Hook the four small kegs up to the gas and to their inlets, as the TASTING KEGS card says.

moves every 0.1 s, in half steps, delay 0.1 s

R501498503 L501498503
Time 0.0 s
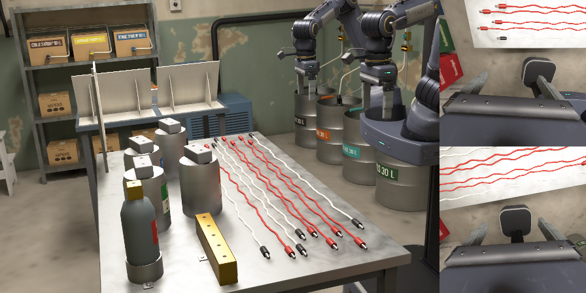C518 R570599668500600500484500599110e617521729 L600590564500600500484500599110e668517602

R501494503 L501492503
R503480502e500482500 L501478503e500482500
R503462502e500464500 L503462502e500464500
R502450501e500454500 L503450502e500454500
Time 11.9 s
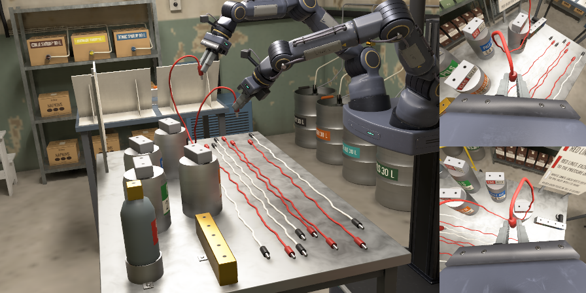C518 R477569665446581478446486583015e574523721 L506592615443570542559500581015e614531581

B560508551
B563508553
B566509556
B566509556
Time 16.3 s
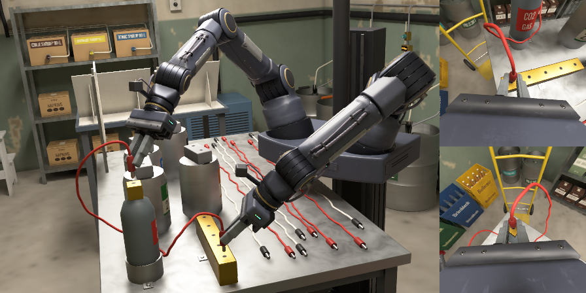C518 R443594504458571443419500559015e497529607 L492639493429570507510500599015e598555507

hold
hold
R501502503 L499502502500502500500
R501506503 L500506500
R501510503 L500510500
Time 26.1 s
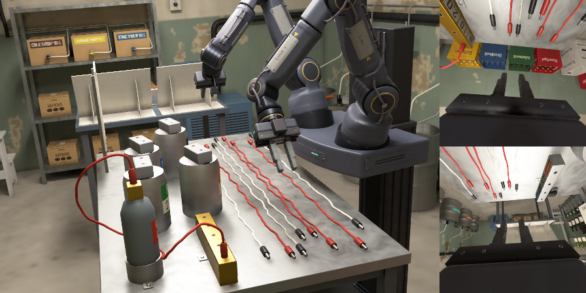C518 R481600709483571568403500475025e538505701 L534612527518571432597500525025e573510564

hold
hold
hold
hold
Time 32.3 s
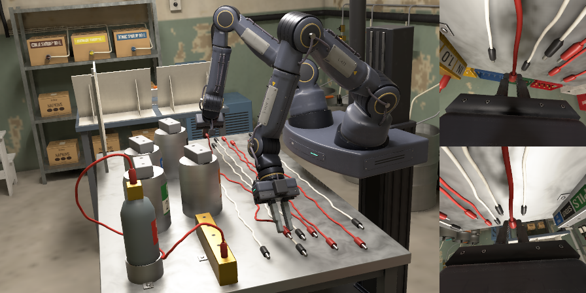C518 R476647735483576563402493481015e506529700 L531649520514578439594509533015e549532558

R502404455476516510500 L493440521518480526500
R502406451475516511500 L491442520519480527500
R500410447474516510500 L487444518519478527500
R496412445474518510500 L482446515519480527500
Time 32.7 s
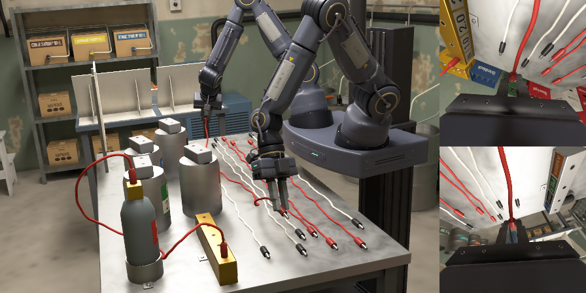C518 R477627725483585550402484494015e526513705 L529637525507587452585520549015e564520556

R493412439474518510500 L478444515518480526500
R495416435474518510500 L478442515518480526500
R496422434474518510500 L476444514519480524500
R495428424474518510500 L474442513519480527500
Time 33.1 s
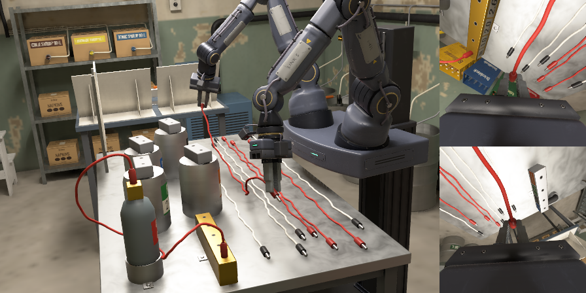C518 R475609712482592536403476511015e542506708 L524625528496593464572527564015e577513554

R496438417474516510500 L474444513519480527500
R497450407474516510500 L472444514519480527500
R498460401474518510500 L469446515518480526500
R499470396474518510500 L464452514518480526500
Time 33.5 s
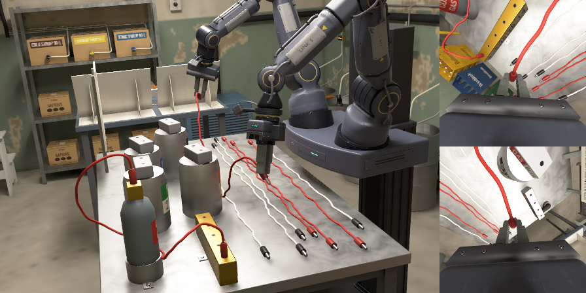C518 R474597694478595520408473527015e550504709 L518613531483595475556530577015e588509554

R497472395474516510500 L459458516519480527500
R499474392474516510500 L452464517519478527500
R498474393474516510500 L446470518518480526500
R498474393474516510500 L442474518518480526500
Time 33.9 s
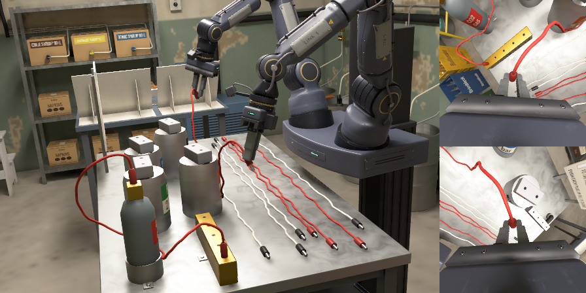C518 R473592672472596506414472543015e550503708 L509605534468594484538528588015e593508554

R498474393474516510500 L441476520519480527500
R498474393474516510500 L439476519519480527500
R495472394474516510500 L439478519518480526500
R491474406475516511500 L445478517517482523500
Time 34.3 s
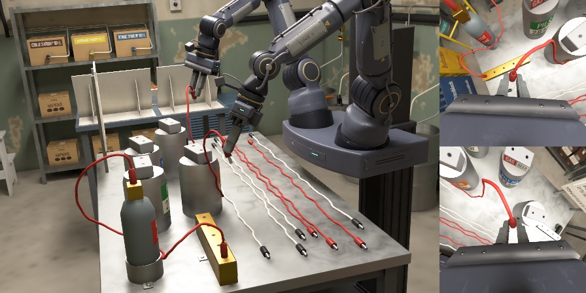C518 R472586649465593492423475558015e546503705 L496601538453588491520520596015e591509554

R489478421478514511500 L453480515514484519500
R490482440484510507500 L466484511512488516500
R494488462488506505500 L479490509508494511500
R498494483 L491494504503496506500
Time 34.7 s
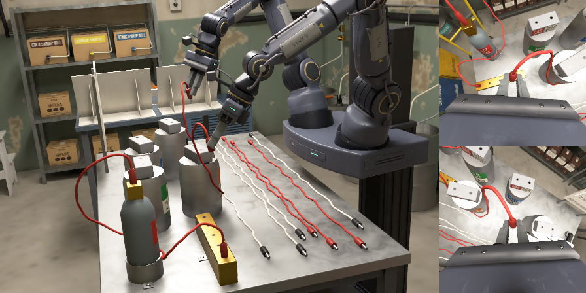C518 R469582634458589484430479568015e542504700 L487597540443582494508513599015e587510553

hold
hold
hold
hold
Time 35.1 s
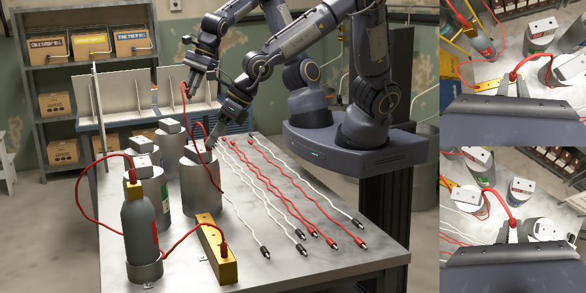C518 R469582632457589482430480569015e542504700 L486597541442581494506512599015e587510553

hold
R501498503
hold
R501500503
R501500503
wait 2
R500498500
R492496493496502503500 L494496503503498504500
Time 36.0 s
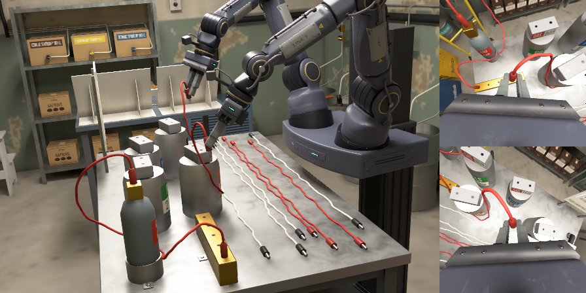C518 R469582633457589482430480569015e542504700 L486597541442581494506512599015e587510553

R482492483492506502500 L485494506505496507500
R462488470485510506500 L475496509507492513500
R441486458481512510500 L465502513509488517500
R421486453475516511500 L464520514513488519500
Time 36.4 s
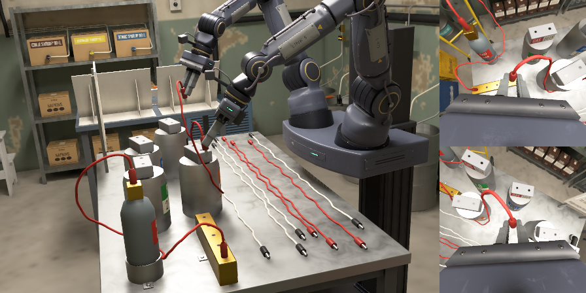C518 R464581629455587479433483572015e539504698 L483596541438578494503509600015e586510553

R410488452474518510500 L470542513512488516500
R407498457474516510500e445524467 L485568510509492512500
R414512465475514511500e447526468 L498582508505494507500
R427530475478514511500e455526466 L509592505
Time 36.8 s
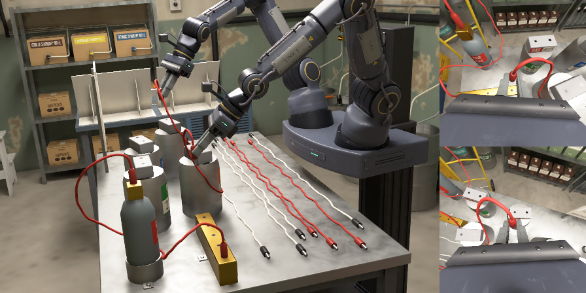C518 R446579619446579471443492582015e529508690 L476605544431572495494501600015e578514552

R444546482483512509500 L510594506
R461560487487508507500 L511592504
R476564493493504505500 L512580502
R489564499496502503500 L510568503
